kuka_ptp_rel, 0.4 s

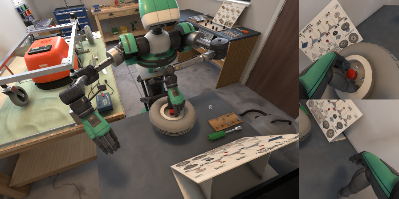R joints 76 65 -44 74 89 -78 -25, 583 -436 194, 0 0 -100, 89 46 0, 95, tips 15 -8 124, 21 102 126, 4 102 125, -12 103 122, -27 100 104. L joints 102 12 -96 101 52 -83 95, 492 -96 108, 6 -4 -100, -100 0 -6, 43, tips 16 -5 126, 15 -83 128, 7 -44 75, -10 -40 66, -22 -39 60. Torso joints 232. Base. Camera 939 -349 690, -70 20 -69, 34 94 -7

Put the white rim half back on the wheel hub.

R: PTP_REL {A1 -0.08, A2 0.17, A3 0.05, A4 0.21, A5 0.09, A6 0.03, A7 0.06}
R: GRIP(95.4)
L: PTP_REL {A1 0.07, A2 0.06, A3 0.14, A4 0.95, A5 -0.02, A6 -0.66, A7 0.62}
L: GRIP(33.1)
L: SET_thumb({thumb_x 0.0, thumb_y -14.9, thumb_z 0.3})
L: SET_index({index_x 0.1, index_y 11.0, index_z -0.2})
